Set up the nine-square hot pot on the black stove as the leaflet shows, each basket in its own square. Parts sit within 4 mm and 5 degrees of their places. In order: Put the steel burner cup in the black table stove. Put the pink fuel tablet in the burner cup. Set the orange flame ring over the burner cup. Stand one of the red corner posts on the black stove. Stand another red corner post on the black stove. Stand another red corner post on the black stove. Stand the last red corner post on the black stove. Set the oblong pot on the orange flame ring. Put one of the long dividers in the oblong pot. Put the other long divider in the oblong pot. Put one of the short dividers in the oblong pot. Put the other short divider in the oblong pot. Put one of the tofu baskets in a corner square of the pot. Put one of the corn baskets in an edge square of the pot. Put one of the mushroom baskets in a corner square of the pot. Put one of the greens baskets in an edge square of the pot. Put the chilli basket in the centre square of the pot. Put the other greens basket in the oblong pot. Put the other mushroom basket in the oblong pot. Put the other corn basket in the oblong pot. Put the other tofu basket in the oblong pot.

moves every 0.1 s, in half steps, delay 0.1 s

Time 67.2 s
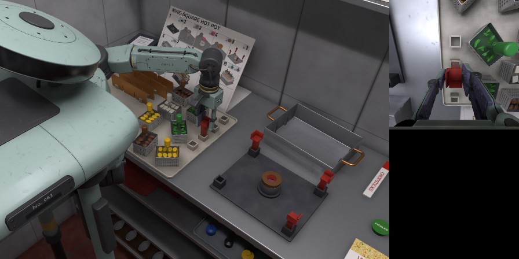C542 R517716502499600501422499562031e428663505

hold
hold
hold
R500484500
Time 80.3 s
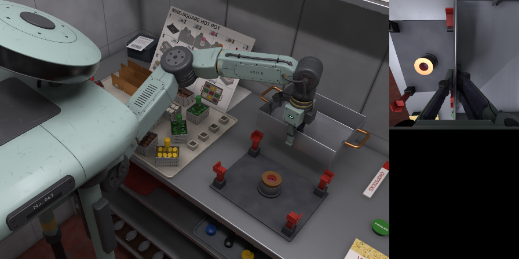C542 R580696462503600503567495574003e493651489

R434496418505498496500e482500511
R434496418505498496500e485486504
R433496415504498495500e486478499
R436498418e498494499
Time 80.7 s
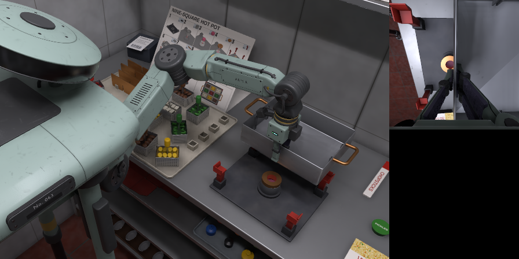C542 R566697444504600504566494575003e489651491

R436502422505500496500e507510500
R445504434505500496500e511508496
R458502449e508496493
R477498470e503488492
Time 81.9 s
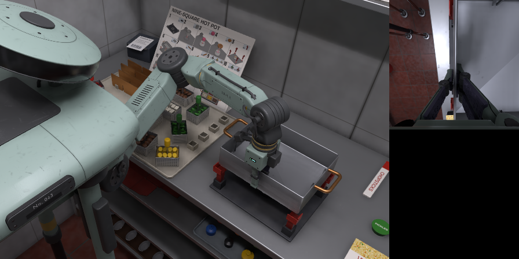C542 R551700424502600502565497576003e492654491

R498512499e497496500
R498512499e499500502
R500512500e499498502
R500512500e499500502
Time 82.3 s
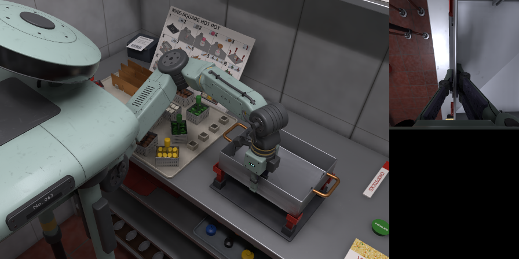C542 R551705424502600502565497576003e492656492

R500510500e497496500
Re498494499
R500504500e497494500
Re497494500
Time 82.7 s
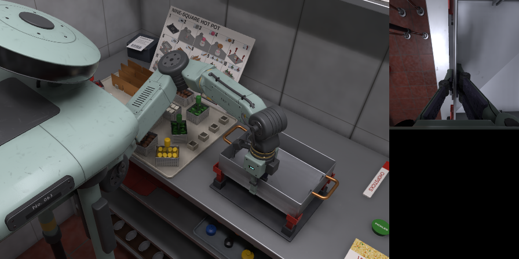C542 R551707424502600503565496576003e492657492

Re496494499
Re498494499
Re498494499
R500494500
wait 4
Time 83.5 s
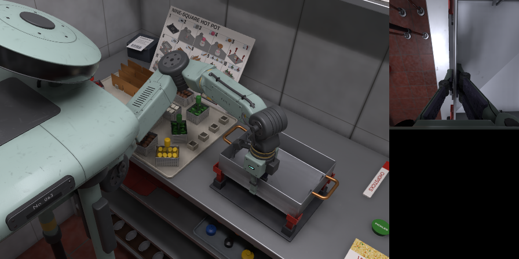C542 R551707424502600502565497576003e492657492

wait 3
R500494500506500495514
R500500500500500500500
R498502499
hold
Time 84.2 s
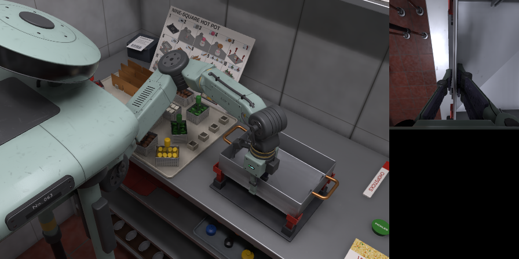C542 R551706424502600502565497576012e492657492

hold
R500484500
R500460500
R498426503499500502500
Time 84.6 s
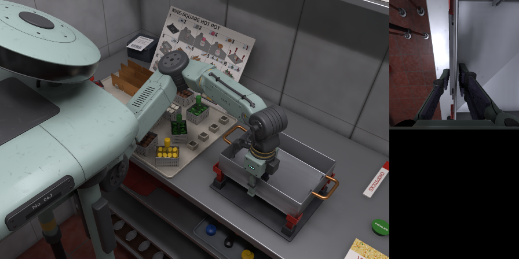C542 R551706424502600502565497576020e492656492

R497392508e489454484
R481398536e467460501
R458432576500500503500e435486531
R442476609e411516556
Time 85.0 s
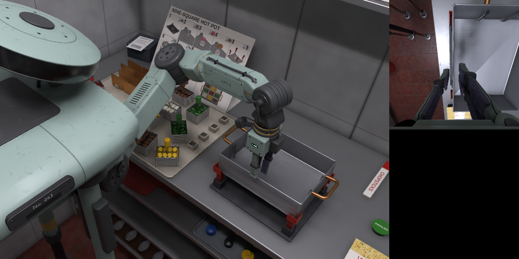C542 R549687427502600502565497576020e489649490

R435502621e397532561
R435514621e380518550
R435516621e374514539
R434514623502498501500e368502524
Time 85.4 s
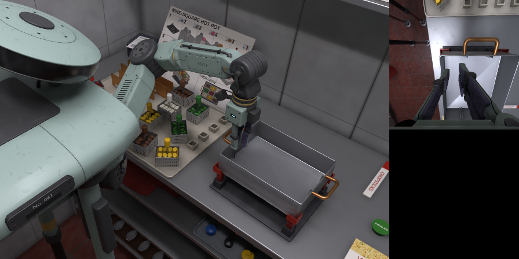C542 R536685450501600501565498576020e467653501

R434516623e374508516
R432516621e376500503
R432516621e385508497
R436514619e400510490
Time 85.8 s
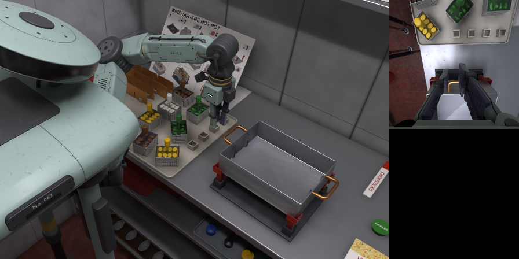C542 R522688476501600501564498576020e440655505

R436514619500498500500e408504484
R435514621e420508483
R433514620e430496477
R434514623e441498479
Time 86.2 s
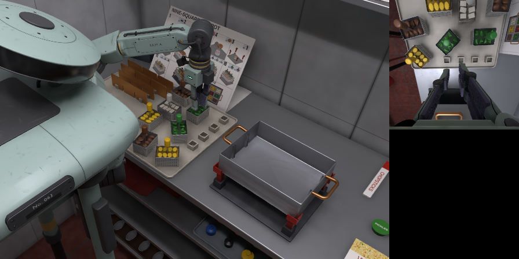C542 R507691501501600501564499577020e421657502

R436512619e457510488
R435514621e469522495
R435516621502498501500e476516495
R434516623e483494490
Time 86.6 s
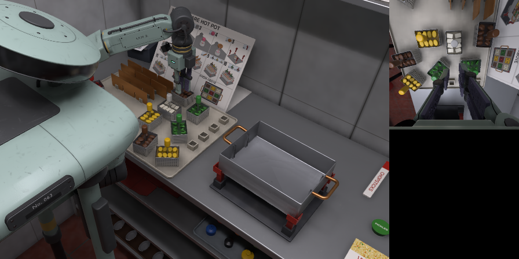C542 R493693526501600501564499577020e410659499

R435514621e494492495
R435514621e505504504
R437516622e518514513
R438516621e526514515
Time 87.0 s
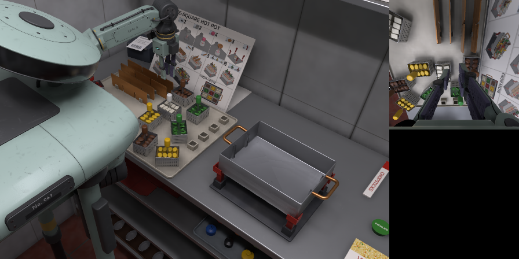C542 R478696551501600500563499577020e409659498

R436514619504498501500e537512520
R437516618e550510523
R441518616e570512527
R455528591e565514523
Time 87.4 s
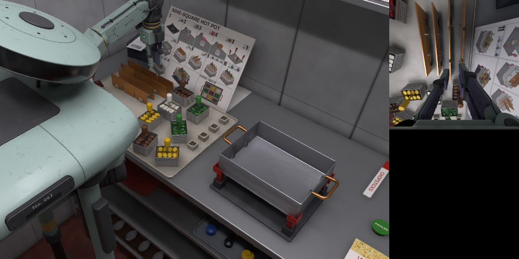C542 R464699576501600500563499578020e417662502

R477542550
R493540520
hold
R503504502
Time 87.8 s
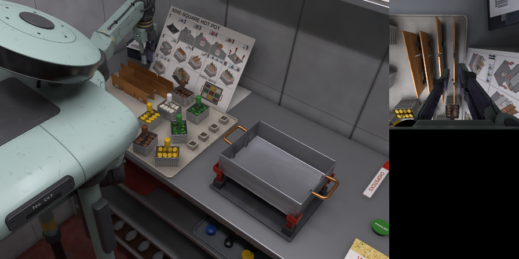C542 R457707589501600501563499578020e425666506

hold
hold
R500520500499500502500
R500540500
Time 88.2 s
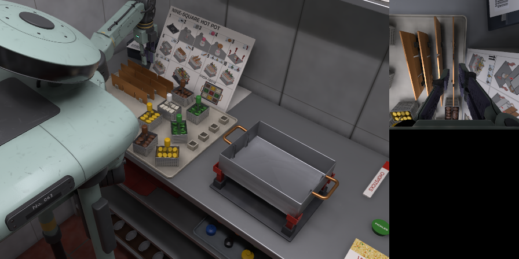C542 R458707589501600502563498578020e425666506

R500556500497498500500
R498556499
R500552497
R500538500
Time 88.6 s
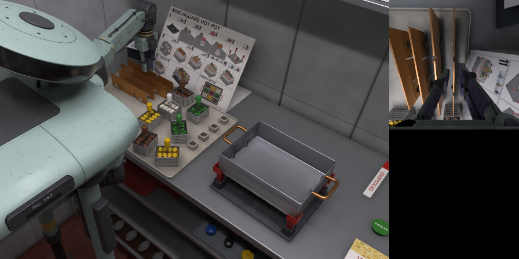C542 R457718589500600500562500578020e423671506

R500522500
hold
hold
R502500501500500500480
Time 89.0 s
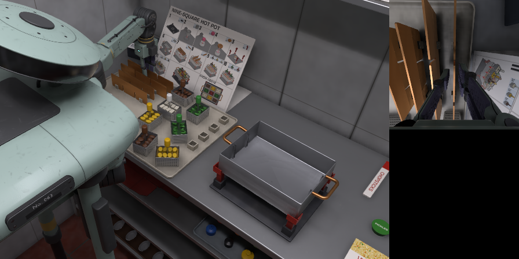C542 R457723589500600500562500579020e422674506

hold
hold
hold
hold
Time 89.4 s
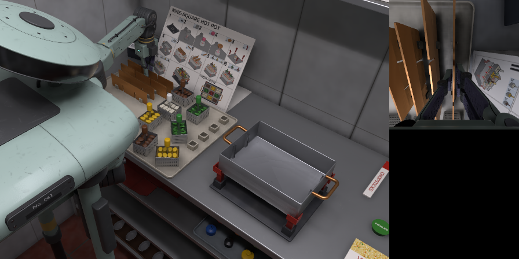C542 R457723589500600500562500578004e422674507

hold
hold
hold
R500494500
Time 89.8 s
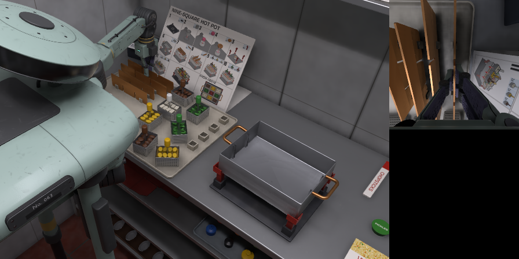C542 R457723589500600500562500578003e422674507

R500468500
R501434498e512462494
R504396495e525442493
R508374489e533434489
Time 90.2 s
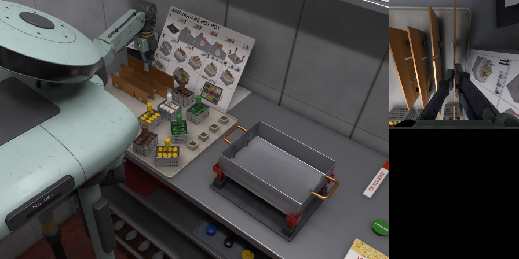C542 R458714589500600500562500578003e423671506

R529376464
R552396437
R571432411502502501500
R582464396e459478482
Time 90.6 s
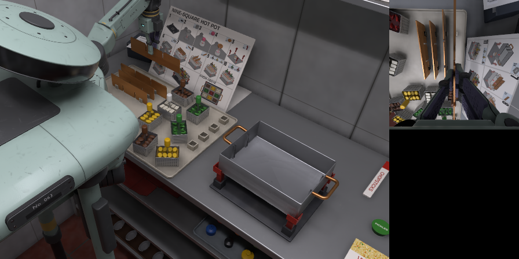C542 R466690579500600501562499578003e426658504

R587482390e471482486
R589484387e487484490
R589484387497502500500e500484493
R588486388e512482497
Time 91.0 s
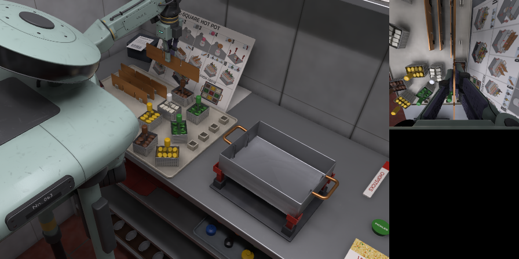C542 R484686557499600503563499578003e419654500

R592486386e524480498
R592484386e533480499
R591484388e542478501
R590484390500502500500e550476500
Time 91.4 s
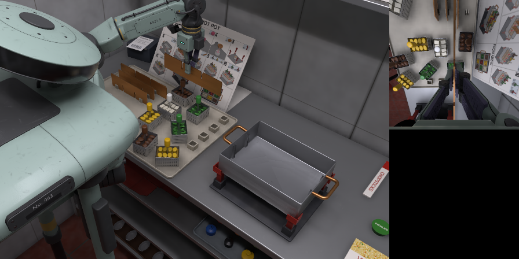C542 R503682533499600502563499578003e423649499

R590486390e558476499
R592484386e567474497
R590484390e572472494
R590484390e586488499
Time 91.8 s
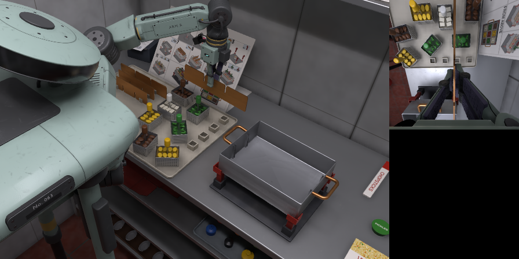C542 R522679510498600503564499577003e436644499

R591486388500502500500e597502500
R591486388e603494489
R589484387e604492480
R588482388e610502477
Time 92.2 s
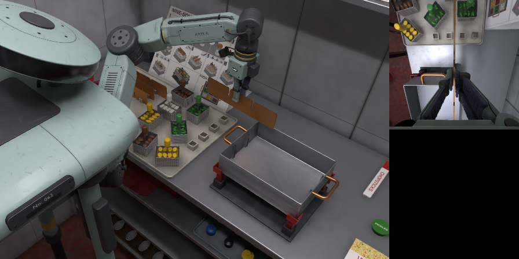C542 R542676487497600503564499576003e455642498

R588484391500502500500e612500466
R591486388e611490451
R586494392e600488442
R581504398e590496442
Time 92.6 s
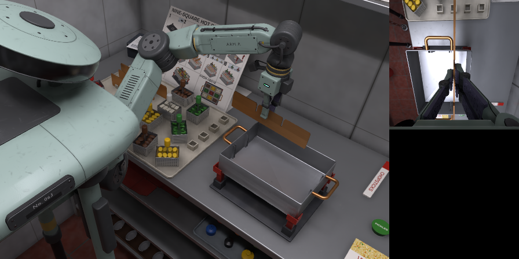C542 R561673464496600503565500576003e479640491

R555526433e557506467
R527542467e526514492
R506532495
R500512503
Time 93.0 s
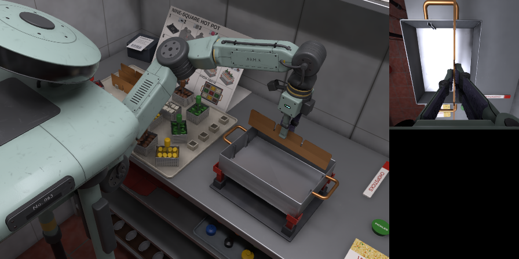C542 R571679452497600504565499576003e492641483

hold
hold
R502504501
R503510500
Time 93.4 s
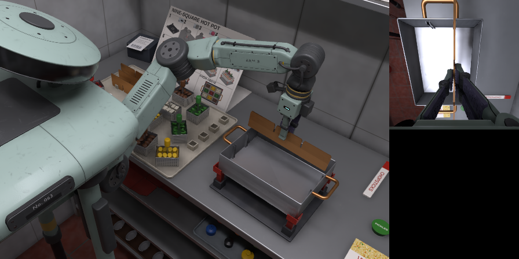C542 R571680452497600503565499576003e492642484

R503516500499500502500
R501514498
R501512498
R501510498
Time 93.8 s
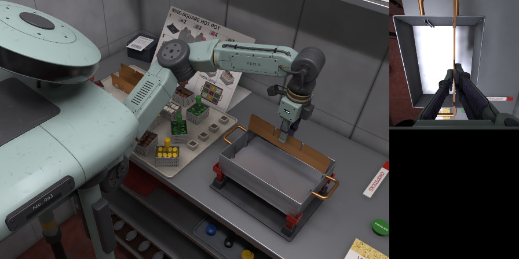C542 R571683452497600503565500576003e493644484

R501508498498500499500
R500508500498500496500
R500508500496500495500
R500510500
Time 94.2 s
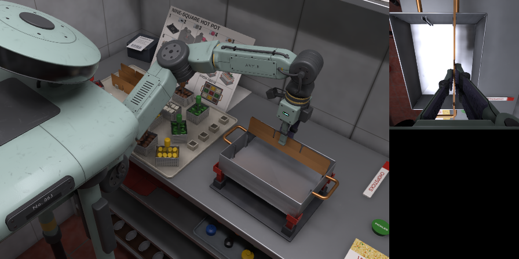C542 R571685452498600502565500576003e492645486

R499512502497500498500
R499514502
R499516502e495502506
R500520500
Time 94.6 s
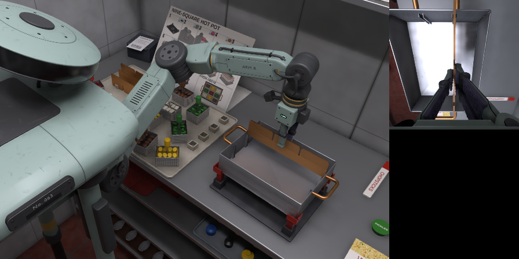C542 R571688452500600500565500576003e491647488

R500530500
R500538500
R500540500
R500540500e500514507
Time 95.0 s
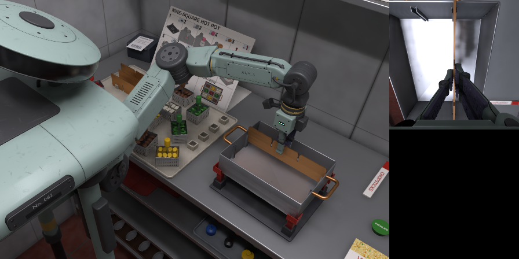C542 R571695452500600500565500576003e491649489

R500532500
R500520500
hold
hold
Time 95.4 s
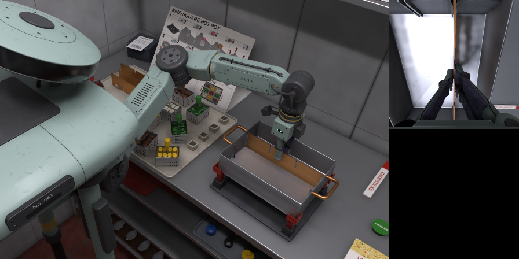C542 R571701452500600500565500576003e491652491

R500502500500500500514
hold
hold
hold
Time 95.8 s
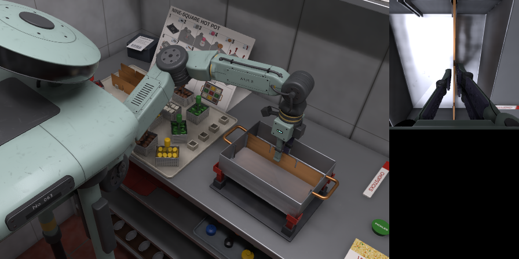C542 R571701452500600500565500576015e491652491

hold
hold
R500496500
R500470500
R495440504
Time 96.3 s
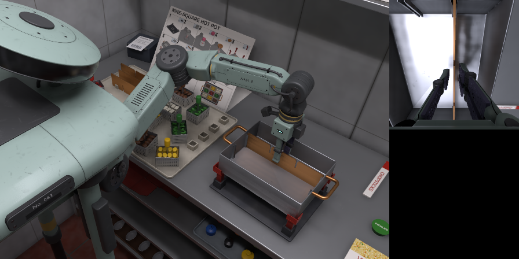C542 R571701452500600500565500576020e491652491

R475420527e471464499
R452422554e445464514
R428458581e419484535
R413496597e401506549
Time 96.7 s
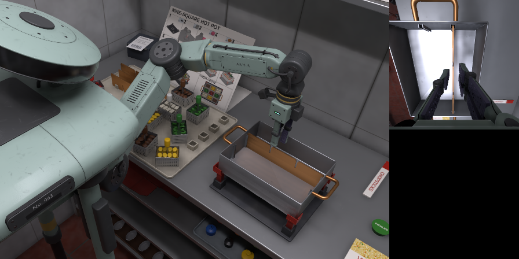C542 R564685460500600500565499576020e480645493

R407514605e391518549
R405516604e391524543
R404516606e389526535
R403516607500498503500e393528527
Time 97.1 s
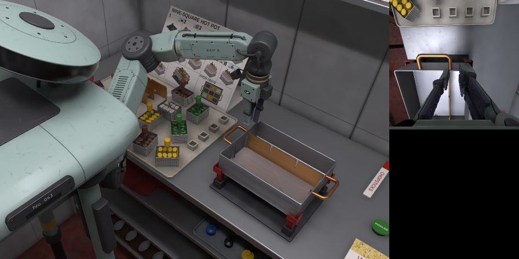C542 R547686478501600500565499576020e462648501

R404516606e397528518
R406518607e402530512
R406516607e406530505
R407516605e411522496
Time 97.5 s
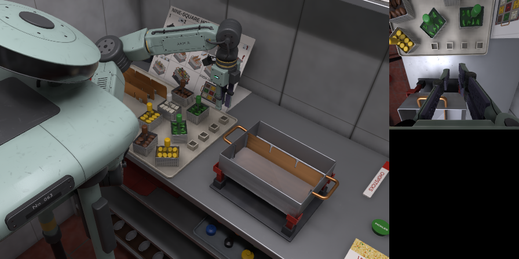C542 R526690501500600500564500577020e440654505

R404516606500498500500e410500483
R403516607e420498480
R403514607e432510484
R407516605e446522489
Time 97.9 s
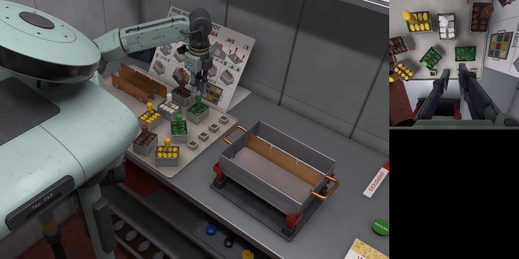C542 R506693523500600500564500577020e421657502

R407516605e456518489
R408516604502498501500e463494483
R405514604e472488484
R407512605e483500492
